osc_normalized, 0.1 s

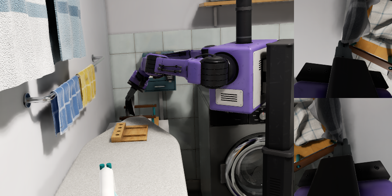R 760 -134 202, 44 41 -80, 68 44 59, 4. L 692 -24 203, 57 21 -80, -67 -44 -60, 2. Base. Camera -442 1336 612, 58 -78 -23, -81 -58 -7

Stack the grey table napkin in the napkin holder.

[0.016, 0.012, -0.044, 0.022, -0.021, 0.011, 0.86, 0.018, 0.005, -0.043, 0.017, -0.029, 0.009, 1.00, 0.000, 0.000, 0.000]
